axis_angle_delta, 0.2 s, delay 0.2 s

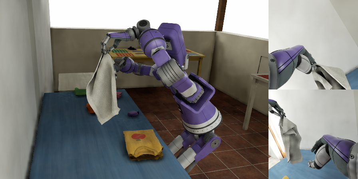R 469 -116 1121, 1 83 -55, 95 17 26, 32, tips 15 23 124, 21 70 126, 4 70 125, -12 71 121. L 538 107 1342, 50 0 -87, -87 0 -50, 0, tips 15 -44 123, 20 -57 126, 4 -53 124, -13 -49 122. Base. Camera 730 1289 1560, -27 -91 -32, -96 27 5

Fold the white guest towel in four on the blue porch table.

right position: 0.0 0.0 0.0; gripper: 3.2; thumb: 0.0 0.0 0.0; index: 0.0 0.0 0.0; middle: 0.0 0.0 0.0; ring: 0.0 0.0 0.0
left position: 0.0 0.1 0.0; thumb: 0.3 -2.2 -1.1; index: -0.1 1.9 -0.8; middle: 0.0 0.6 -0.3; ring: 0.0 -0.1 0.0
base: -0.5 -6.2 -0.1
